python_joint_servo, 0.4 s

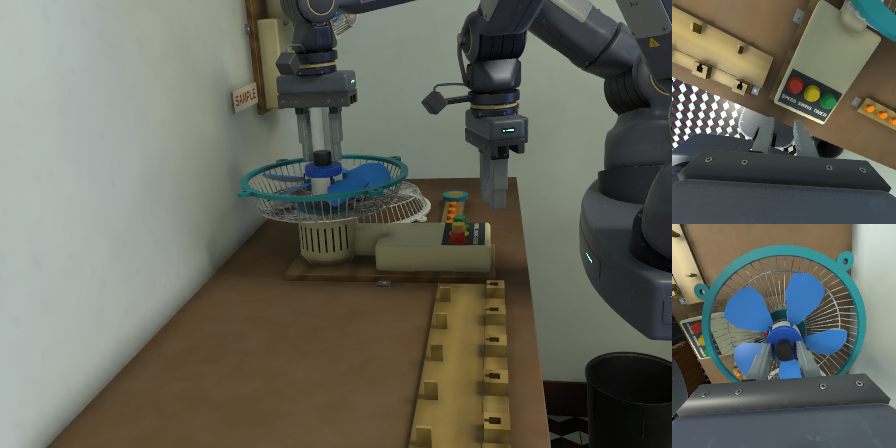R joints -19 56 20 55 -34 83 135, 567 19 185, 0 0 -100, 100 -10 0, 35. L joints -7 28 35 123 -39 54 -91, 311 49 121, 0 0 -100, 34 -94 0, 28. Torso joints 468. Base. Camera 311 1009 407, 23 -92 -31, -97 -21 -8
right.servo_j([-0.333, 0.984, 0.341, 0.963, -0.585, 1.451, 2.361])
right.gripper.move(0.035)
left.servo_j([-0.122, 0.488, 0.604, 2.151, -0.685, 0.949, -1.581])
left.gripper.move(0.028)
torso.move(0.468)
base.move(0.000, 0.000, 0.000)

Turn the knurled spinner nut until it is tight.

right.servo_j([-0.283, 0.999, 0.455, 0.971, -0.675, 1.474, 1.564])
